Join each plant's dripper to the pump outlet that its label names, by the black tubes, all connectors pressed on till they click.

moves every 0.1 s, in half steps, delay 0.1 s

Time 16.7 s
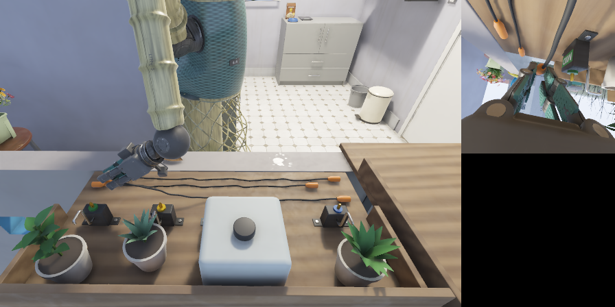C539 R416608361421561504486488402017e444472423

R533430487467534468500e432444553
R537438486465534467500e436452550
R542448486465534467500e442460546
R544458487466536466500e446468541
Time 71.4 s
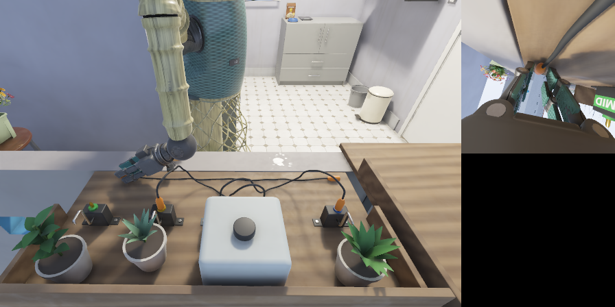C539 R412629384413550503496501400025e455484414

hold
R500502500500500500474
hold
hold
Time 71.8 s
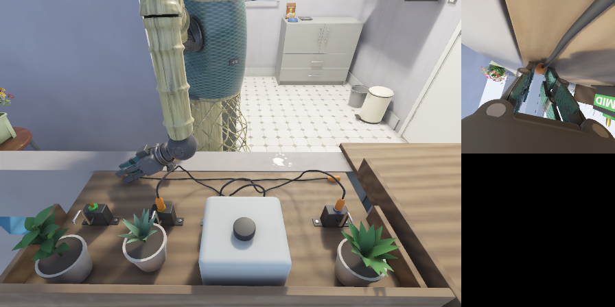C539 R412629384413550503496499400016e456484414

hold
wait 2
R501496503
R499488502
R499470497501500498500
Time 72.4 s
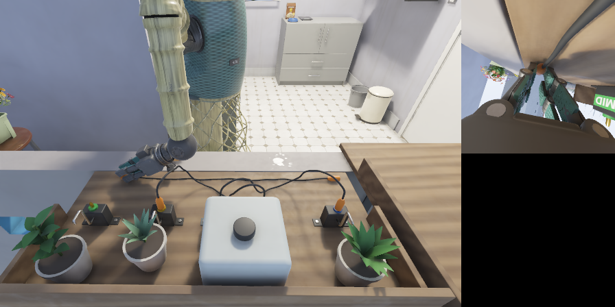C539 R412629384413550503496500400016e456483414

R500454496495504496500e473460526
R498442489485514488500
R494440483478522479500
R492440476472528472500
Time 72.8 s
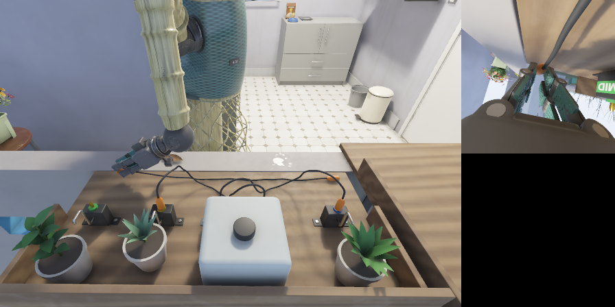C539 R411619382417556505489493401016e445472422

R491444473469532469500e399442556
R491450469467532468500e398452555
R489454466466532470500e405462553
R491458462465534467500
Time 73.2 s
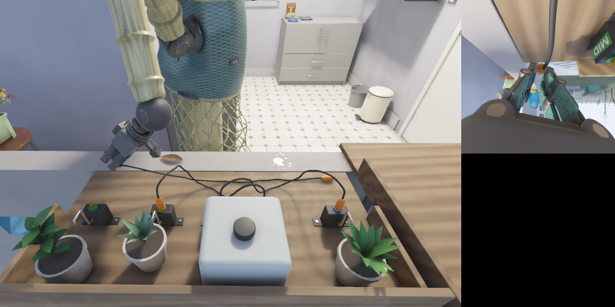C539 R409607376434575507463476410016e424461434

R492464460465534467500e440470550
R492470460465532467500e492468544
R494474459465532467500e522466538
R493478461465534467500e528472532
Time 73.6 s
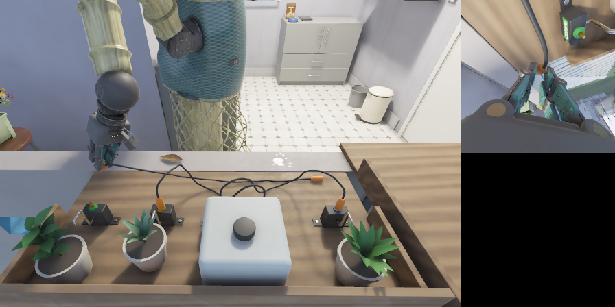C539 R407600367456590499435468431016e418454444

R491484462463534467500e506480528
R489490462462534466500e468488526
R490496464462534464500e448494523
R494504470464534465500e450500517
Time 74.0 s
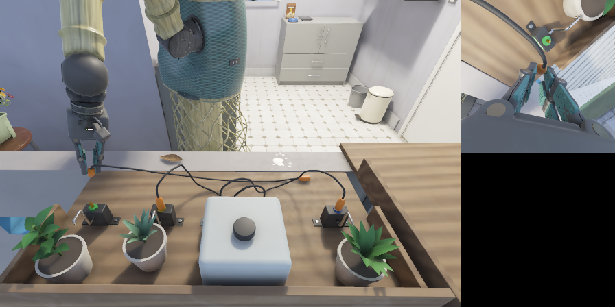C539 R405597358478596482413472459016e414452449

R497508473464536465500
R500512478463534467500
R498516482465532467500
R501522487473524475500
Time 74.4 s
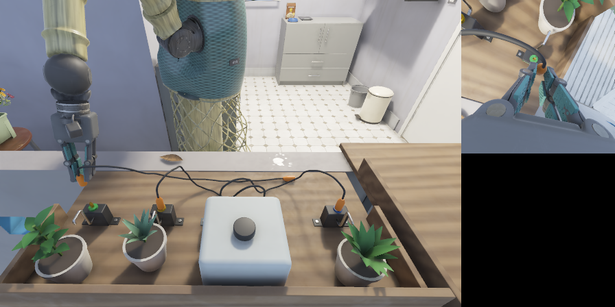C539 R404599352495591460401489489016e407452451

R502524490483516483500
R503522493490508492500
R501518496
R502512501500500500500
